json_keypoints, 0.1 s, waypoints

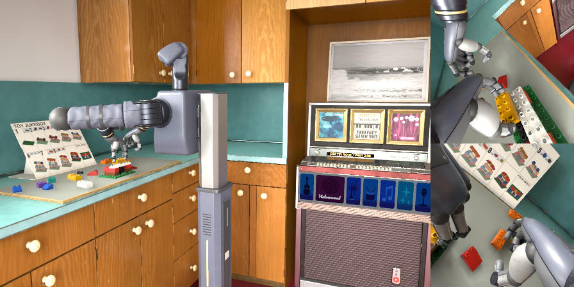R 445 -156 100, 0 0 -100, 100 3 0, 27, tips 16 18 106, 17 76 108, 6 43 74, -10 40 66, -22 39 60. L 418 -18 84, 0 1 -100, -2 100 1, 58, tips 15 -10 125, 24 -83 126, 6 -83 125, -10 -43 56, -22 -42 51. Base. Camera -809 1490 413, 42 -90 -13, -91 -42 -1
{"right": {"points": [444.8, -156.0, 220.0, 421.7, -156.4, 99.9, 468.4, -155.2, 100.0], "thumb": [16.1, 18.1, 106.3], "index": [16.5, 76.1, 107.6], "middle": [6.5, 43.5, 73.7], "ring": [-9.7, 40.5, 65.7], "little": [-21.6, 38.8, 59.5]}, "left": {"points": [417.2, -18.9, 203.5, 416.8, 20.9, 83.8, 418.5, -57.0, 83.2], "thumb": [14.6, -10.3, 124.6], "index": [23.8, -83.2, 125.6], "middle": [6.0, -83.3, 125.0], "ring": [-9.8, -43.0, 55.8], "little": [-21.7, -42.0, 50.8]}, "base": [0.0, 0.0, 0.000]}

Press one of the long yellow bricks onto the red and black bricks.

{"right": {"points": [445.4, -156.4, 219.6, 421.8, -156.6, 99.7, 468.5, -155.1, 99.6], "thumb": [16.3, 18.7, 106.6], "index": [16.6, 75.3, 107.6], "middle": [6.5, 43.5, 73.8], "ring": [-9.8, 40.6, 65.6], "little": [-21.1, 38.7, 58.6]}, "left": {"points": [418.3, -18.9, 201.9, 416.8, 13.3, 82.0, 418.7, -50.2, 81.8], "thumb": [16.9, -35.2, 121.3], "index": [22.8, -69.9, 124.5], "middle": [5.6, -69.9, 122.3], "ring": [-9.9, -43.2, 55.7], "little": [-21.1, -41.2, 51.4]}, "base": [0.0, 0.0, -0.001]}
